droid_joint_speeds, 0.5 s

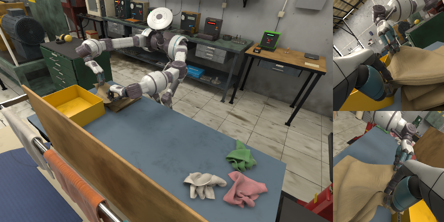R joints 127 20 -77 59 111 -72 -45, 923 31 158, 1 6 -100, 14 99 6, 2, tips 22 49 151, 29 71 154, 6 72 154. L joints -55 144 91 44 153 -73 -82, 967 228 118, 8 -46 -89, -16 87 -46, 1, tips 23 -50 151, 30 -72 154, 6 -70 154. Torso joints 268. Base. Camera 1586 1126 825, -65 -45 -61, -60 80 5

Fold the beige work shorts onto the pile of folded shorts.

[-0.06, 0.03, -0.04, 0.02, -0.02, 0.10, 0.00, 1.00, 0.000, 0.000, 0.000, 0.002, -0.002, -0.002, 0.000, 0.000, 0.000, -0.05, 0.02, 0.00, -0.05, 0.01, -0.01, -0.05, 1.00, 0.000, 0.000, 0.000, 0.000, 0.000, 0.000, 0.000, 0.000, 0.000, 0.001, 0.000, 0.000, 0.000]
